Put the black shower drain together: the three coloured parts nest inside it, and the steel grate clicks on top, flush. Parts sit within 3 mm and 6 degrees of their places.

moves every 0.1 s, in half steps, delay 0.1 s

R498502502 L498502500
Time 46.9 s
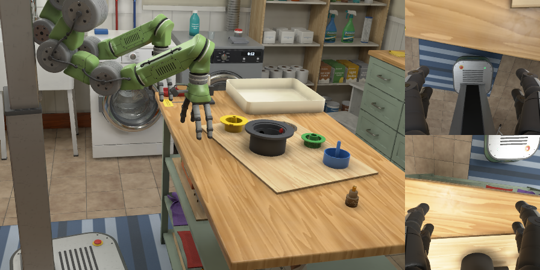C523 R504643604500600500462500593126t518426647i518574647m482574647r482426647e433610611 L469643690500600500538500407126t518574647i518426647m482426647r482574647e397610701

R498496502 L498498500
R498484500e502476500 L498486502e500476500
R498470500e500460500 L498470502e500460500
R498456500e500448500 L498454500e502446500
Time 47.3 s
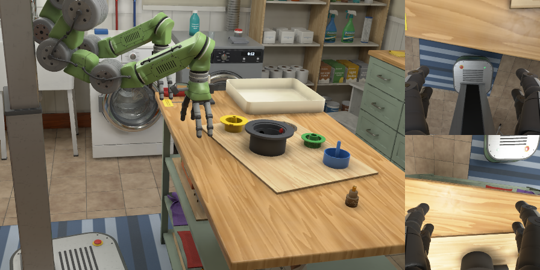C523 R504640604500600500462500593126t518426647i518574647m482574647r482426647e433606611 L469640690500600500538500407126t518574647i518426647m482426647r482574647e397606701

R498448502e502442500 L496450500e502442500
R498452502e502444500 L496454500e500444500
R498456500e500446500 L498456502e502448500
R498458500e500448500 L498458502e502448500
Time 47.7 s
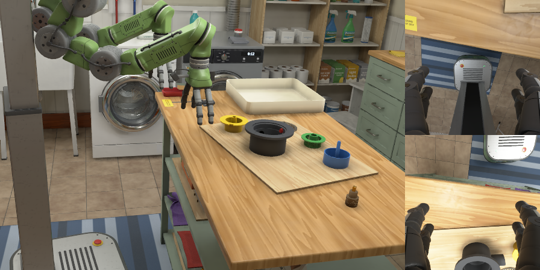C523 R504629604500600500462500593126t518426647i518574647m482574647r482426647e433595611 L468629690500600500538500407126t518574647i518426647m482426647r482574647e398595701

R498458500e500450500 L498458500e500448500
R498464502e500454500 L498466500e500454500
R498476500e498466502 L498478500e500466500
hold
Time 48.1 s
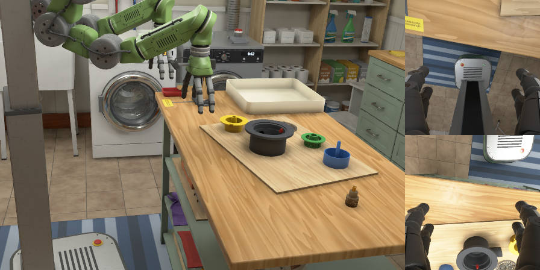C523 R504621604500600500462500593126t518426647i518574647m482574647r482426647e433587611 L469621690500600500538500407126t518574647i518426647m482426647r482574647e397587701

hold
R498502502
hold
hold
B501499498
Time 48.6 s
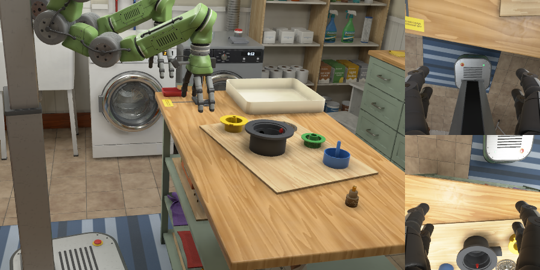C523 R504621604500600500462500593126t518426647i518574647m482574647r482426647e433587611 L469621690500600500538500407126t518574647i518426647m482426647r482574647e397587701

B504495492
R498502500 B508488482
B512480470
B517473459
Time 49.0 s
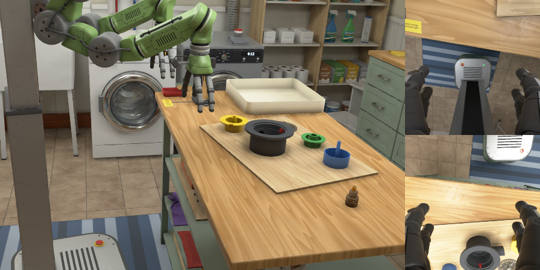C523 R505620599500600500466501594126t518426647i518574647m482574647r482426647e435587605 L472621685500600500534499406126t518574647i518426647m482426647r482574647e404587697

B521466450
B525460442
B527455434
B529452428
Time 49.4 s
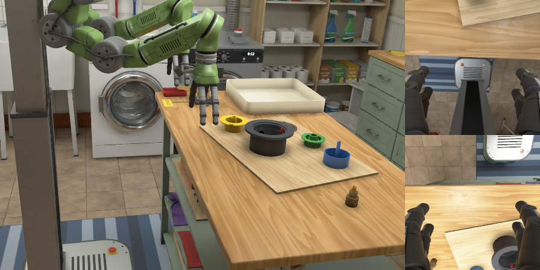C523 R510621568500600500481500598126t518426647i518574647m482574647r482426647e442587585 L491621659500600500519500402126t518574647i518426647m482426647r482574647e427587680

B530448424
B531446421
B531445420
B531446420
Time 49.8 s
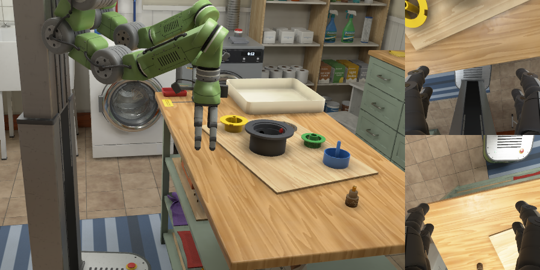C523 R509621530500600500500500600126t518426647i518574647m482574647r482426647e445587563 L508621623500600500499500400126t518574647i518426647m482426647r482574647e447587660

B531447422
B531448424
B529451429
B525457436
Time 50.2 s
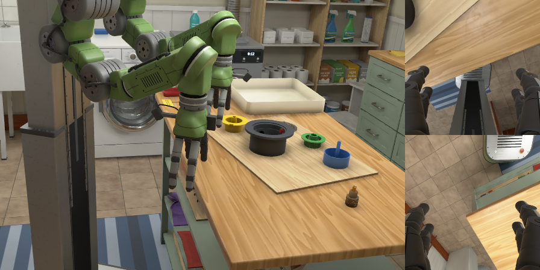C523 R498623477499600501526499596126t518426647i518574647m482574647r482426647e439586530 L521622567499600501474501404126t518574647i518426647m482426647r482574647e468587622

B522462445
B518468454
L495508516 B515475463
R501506507 B511482471
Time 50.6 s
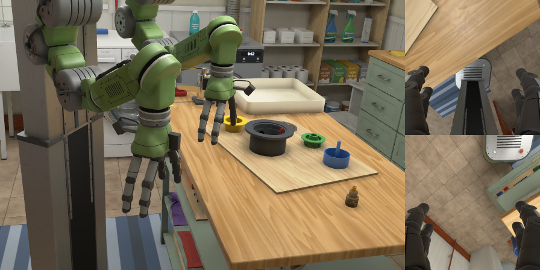C523 R480620454501600500541500591126t518426647i518574647m482574647r482426647e433586513 L517620539500600500459500409126t518574647i518426647m482426647r482574647e475587601

L507510499 B507491481
hold
hold
R508496520
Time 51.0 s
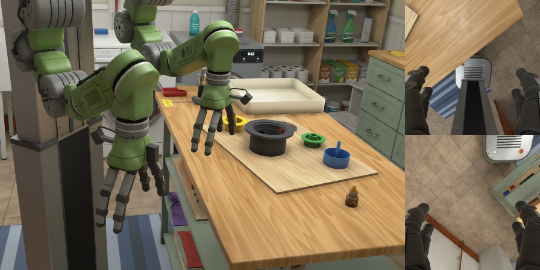C523 R476622445500600501545499589126t518426647i518574647m482574647r482426647e433586508 L517621528500600501455501411126t518574647i518426647m482426647r482574647e477587595

L499500517
hold
hold
L497506494
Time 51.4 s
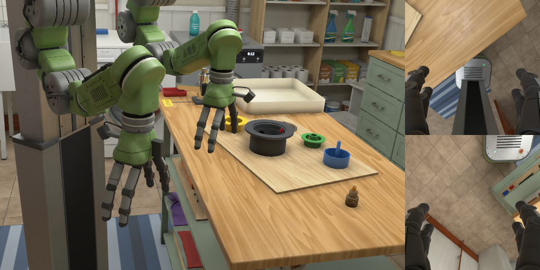C523 R477620448500600500545500589126t518426647i518574647m482574647r482426647e433586509 L518621532500600500455500411126t518574647i518426647m482426647r482574647e477587595

R499504499
hold
hold
R497498511 L509500516t500499500i500501500m500501500r500499500
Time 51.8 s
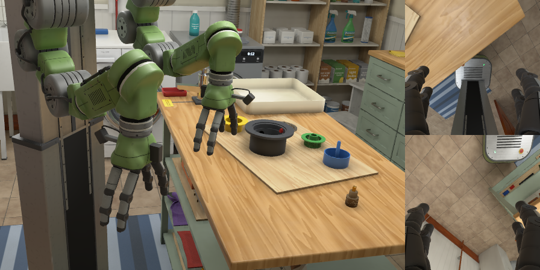C523 R476621446500600501545500589126t518426647i518574647m482574647r482426647e433586509 L517621529500600500455500411126t518574647i518426647m482426647r482574647e477587595

L525502518499498499500t500493500i500507500m500507500r500493500
L544504522499492499500t500488500i500512500m500512500r500488500
R500502503 L564504528499486496500t500489500i500511500m500511500r500489500
L586506541497480494500t500491500i500511500m500511500r500489500
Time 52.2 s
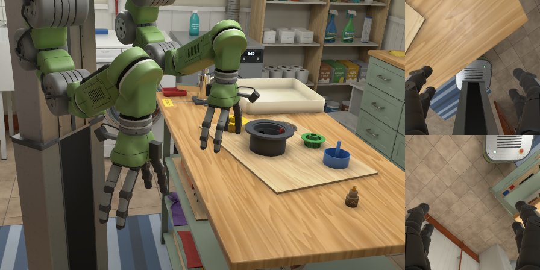C523 R476621447500600500545500589126t518426647i518574647m482574647r482426647e433586509 L524621533501600500459500409113t518565647i518435647m482435647r482565647e480587594

L601508551498474491500t500494500i500511500m500511500r500489500
L608510559498470491500t500495500i500511500m500511500r500489500
L610510564496468490500t500495500i500511500m500511500r500489500e552504477
L609512566498468489500t500493500i500511500m500511500r500489500
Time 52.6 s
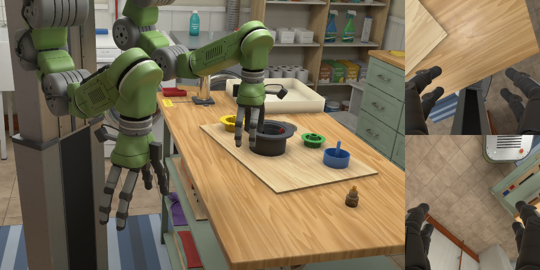C523 R476621447500600500545500589126t518426647i518574647m482574647r482426647e433586509 L546622543506600498477500403092t518556647i518448647m482448647r482552647e488590593

L609514566500468489500t500492500i500511500m500511500r500489500
L609514568500468489500t500492500i500511500m500511500r500488500
L606516571500468489500t500492500i500512500m500512500r500488500
L603518574500468489500t500491500i500511500m500511500r500489500
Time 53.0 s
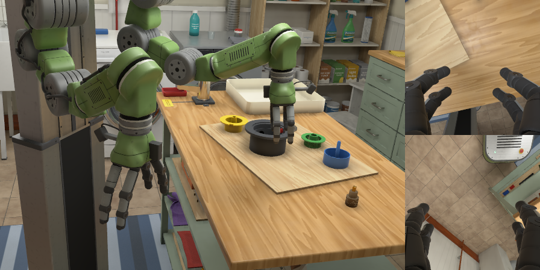C523 R476621447500600500545500589126t518426647i518574647m482574647r482426647e433586509 L567624555512599500497500400072t518548647i518460647m482460647r482540647e496591593

L600518577502468487500t500491500i500505500m500505500r500495500
L597520579502468487500t500490500i500504500m500504500r500496500
L595522583502468487500t500498499i500504499m500504499r500496499
L592524586503468489500t500492498i500516496m500516496r500485496
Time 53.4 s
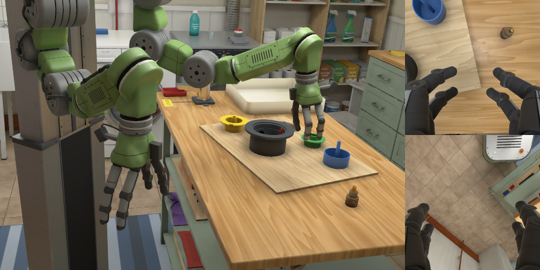C523 R476621447500600500545500589126t518426647i518574647m482574647r482426647e433586509 L591629573519598505524500403050t518535647i518469647m482469647r482531647e511593596

L588524587503468489500t500496500i500501500m500501500r500499500
L584524591503468489500i500497501m500497501r500503501
L579526595503468489500t500498501
L572528597505468490500
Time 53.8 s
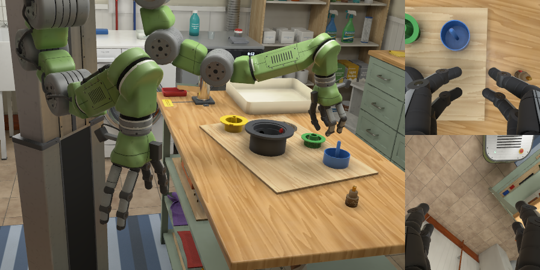C523 R476621447500600500545500589126t518426647i518574647m482574647r482426647e433586509 L608633589523597511543500410041t518531646i518474646m482474646r482526646e520592599

L565526592505470490500
L553524582506474492500
L541520568505480493500
L526516549503486494500
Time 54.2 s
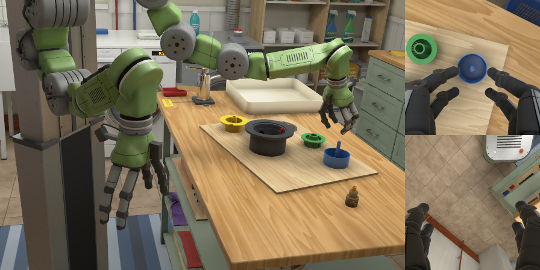C523 R476621447500600500545500589126t518426647i518574647m482574647r482426647e433586509 L623638610524595520563500423043t518530647i518471647m482471647r482529647e532587606

L516510532503490494500
L506508516
hold
L500504503
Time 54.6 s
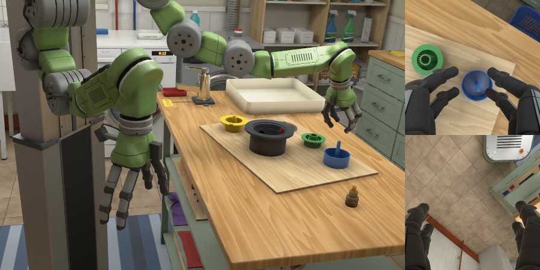C523 R476621447500600500545500589126t518426647i518574647m482574647r482426647e433586509 L626639616526594523568500427043t518530647i518471647m482471647r482529647e533586607

hold
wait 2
L501504504
hold
L501504504
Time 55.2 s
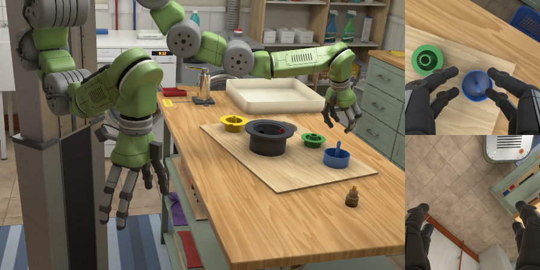C523 R476621447500600500545500589126t518426647i518574647m482574647r482426647e433586509 L626640616526594524568500427043t518530647i518471647m482471647r482529647e533586607

L500504503
hold
L500502503
L501504499
L503508492
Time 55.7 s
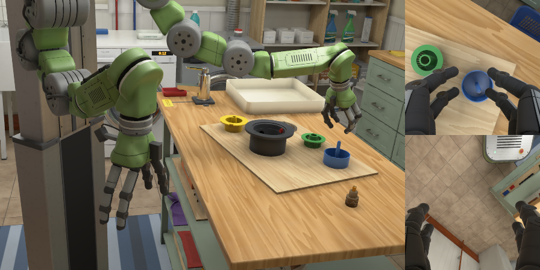C523 R476621447500600500545500589126t518426647i518574647m482574647r482426647e433586509 L626640616526594524568500427043t518530647i518471647m482471647r482529647e533587607

L502520485499500501500
L504532480
L502544485
L502548493
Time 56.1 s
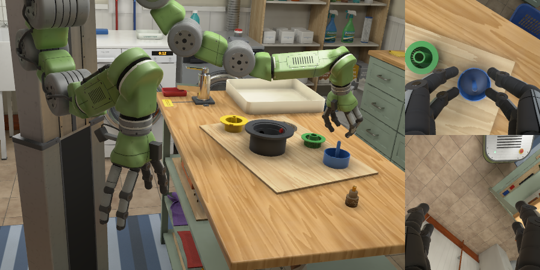C523 R476621447500600500545500589126t518426647i518574647m482574647r482426647e433586509 L627645612525594523568500427043t518530647i518471647m482471647r482529647e534587605

L501542501
L498534504
L498522504
L500510503
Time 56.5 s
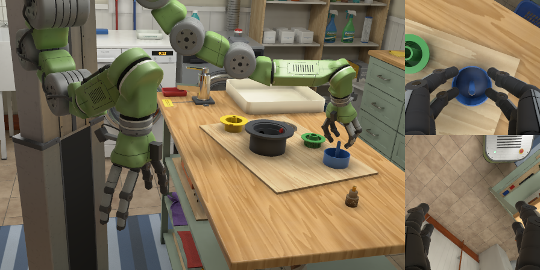C523 R476621447500600500545500589126t518426647i518574647m482574647r482426647e433586509 L627653611525594523568500427043t518530647i518471647m482471647r482529647e534588605

hold
hold
hold
Lm500505502r500495502
Lm500506502r500494502
